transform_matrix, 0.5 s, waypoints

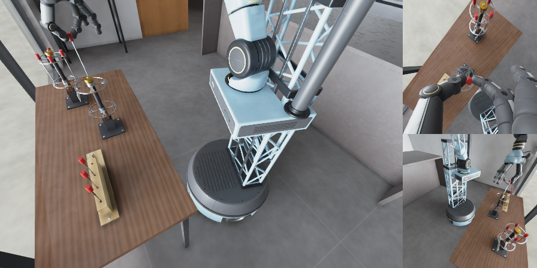R 677 -128 1166, 23 -18 -96, -61 -79 0, 8, tips 0 -18 175, 30 98 176, 0 13 177, -30 94 176. Base. Camera 396 605 1422, -18 -64 -75, -98 21 5
matrix: 0.759 -0.608 0.233 0.677 -0.582 -0.794 -0.176 -0.128 0.292 -0.002 -0.956 1.166; gripper: 0.008; thumb: 0.000 -0.018 0.175; index: 0.030 0.098 0.176; middle: 0.000 0.013 0.177; ring: -0.030 0.094 0.176
base: 0.000 0.000 0.000

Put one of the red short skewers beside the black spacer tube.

matrix: 0.759 -0.608 0.233 0.677 -0.582 -0.794 -0.176 -0.127 0.292 -0.002 -0.956 1.075; gripper: 0.000; thumb: 0.000 -0.010 0.172; index: 0.030 0.098 0.175; middle: 0.000 0.000 0.172
